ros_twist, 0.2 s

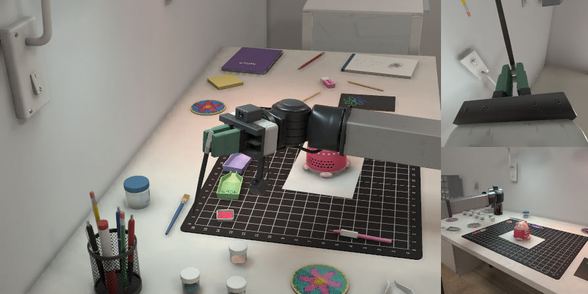R 937 -349 241, 84 52 13, -53 85 2, 11. Camera 1061 590 721, -13 -88 -46, -99 16 -4

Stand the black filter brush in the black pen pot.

twist: {linear: {x: 0.173, y: -0.050, z: -0.011}, angular: {x: 0.02, y: 0.01, z: 0.00}}
gripper: {position: 0.006}
